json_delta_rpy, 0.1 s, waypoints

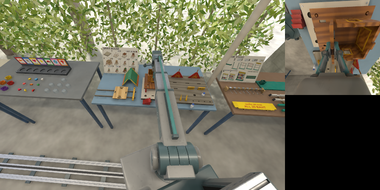R 736 -236 179, 0 0 -100, 92 -40 0, 7. Base. Camera 25 144 909, 58 -21 -79, -34 -94 0

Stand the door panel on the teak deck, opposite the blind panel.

{"arm": {"position": {"x": 0.1, "y": -0.3, "z": -2.4}, "rotation": {"roll": 0.0, "pitch": 0.0, "yaw": -0.5}, "grip": 0.00}, "base": {"forward": -0.1, "left": -0.3, "turn_left": 0.0}}
